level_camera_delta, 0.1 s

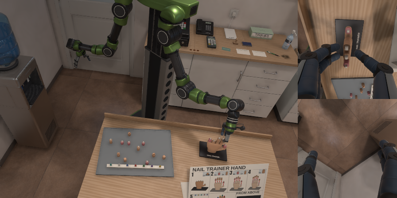R -529 1318 1739, 0 100 0, -72 0 -69, 126, tips 0 -75 146, 12 74 147, -12 74 147. L 534 1147 833, 1 100 5, -21 5 -98, 29, tips 0 24 146, 12 -23 146, -12 -23 146. Base. Camera 2182, 4 71 70, 100 -6 0

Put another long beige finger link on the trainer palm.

R500500500500500500500 L491472500500502500538t500520500i500480500m500480500 B500500500
